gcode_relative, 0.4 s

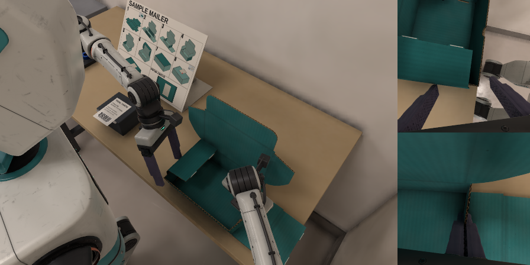R 472 -196 18, 30 3 -95, 10 -99 0, 2. L 339 25 80, -3 -32 -95, -87 -46 18, 104. Base. Camera 144 -365 790, 39 49 -78, 78 -62 0

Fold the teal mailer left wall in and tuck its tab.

T1 G91 G1 X0.0 Y0.0 Z0.0 A0.0 B0.0 C0.0 S0.0
T2 G91 G1 X6.1 Y-0.9 Z-11.4 A15.8 B-6.7 C-2.8 S94.4
